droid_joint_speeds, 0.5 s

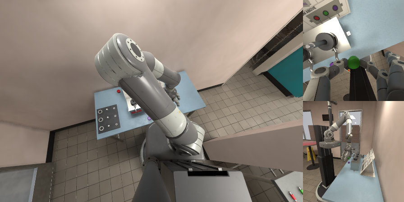R joints -64 42 -64 141 55 45 35, 393 23 190, 0 -4 -100, -18 -98 4, 30, tips 0 -27 175, 30 98 175, 0 26 177, -30 97 175. Torso joints 883. Base. Head 0 63. Camera 3 156 944, 45 0 -89, -1 -100 0

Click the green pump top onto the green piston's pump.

[-0.68, -0.16, -0.27, -0.28, -0.64, 0.30, 0.31, 0.90, 0.000, 0.000, 0.000, 0.000, -0.006, 0.002, 0.000, 0.000, 0.000, 0.000, -0.005, 0.002, 0.000, 0.000, 0.000, 0.000, 0.00, 0.00]
